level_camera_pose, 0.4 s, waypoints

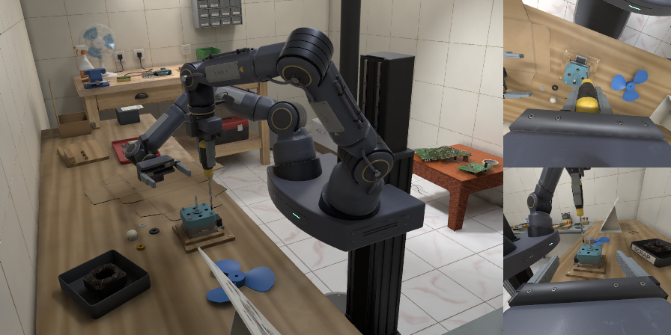R -273 509 1183, 62 7 -78, -78 0 -63, 110. L -138 403 1044, 0 100 0, 61 0 -79, 29. Base. Camera 640, -2 38 92, 100 5 0
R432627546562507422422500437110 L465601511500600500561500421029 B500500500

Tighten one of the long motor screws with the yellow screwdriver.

L465601511500600500600500506000
